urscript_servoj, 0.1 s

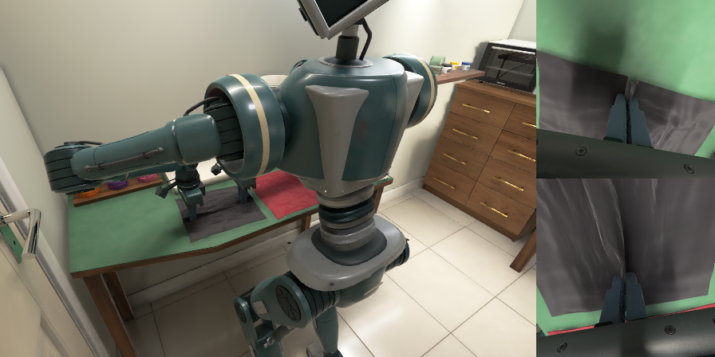R joints 87 -6 -125 91 -94 55 12, 338 63 754, 0 0 -100, 100 -5 0, 4. L joints 62 58 -98 117 60 -70 -27, 343 242 754, 1 2 -100, 100 -4 1, 2. Torso joints 385. Base. Camera -383 434 1374, 70 -46 -55, -54 -84 2
servoj([1.5246, -0.0973, -2.1853, 1.5894, -1.6364, 0.9592, 0.2021]) # right
rq_move(246) # right
servoj([1.0872, 1.0192, -1.7087, 2.0414, 1.0514, -1.2257, -0.4745]) # left
rq_move(250) # left
set_torso([0.385])
set_base([0.000, 0.000, 0.0000])

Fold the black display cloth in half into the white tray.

servoj([1.5279, -0.0912, -2.1842, 1.5991, -1.6320, 0.9615, 0.2018]) # right
servoj([1.0941, 1.0253, -1.7042, 2.0502, 1.0568, -1.2344, -0.4753]) # left
rq_move(248) # left
